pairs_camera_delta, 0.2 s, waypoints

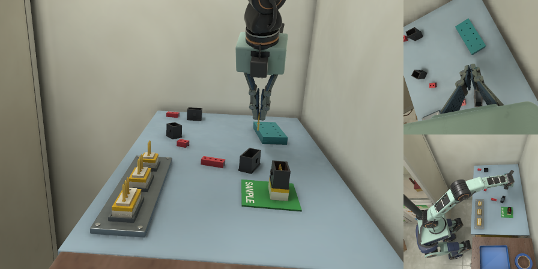R 133 -55 801, 9 70 70, 97 10 -23, 2. Base. Camera 301, 4 -95 -32

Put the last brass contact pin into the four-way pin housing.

position x=-39 y=+13 z=-41 rotation rx=+0.1 ry=-2.2 rz=+0.0 grip=-2 | base forward=+0 left=+0 turn_left=+0.0
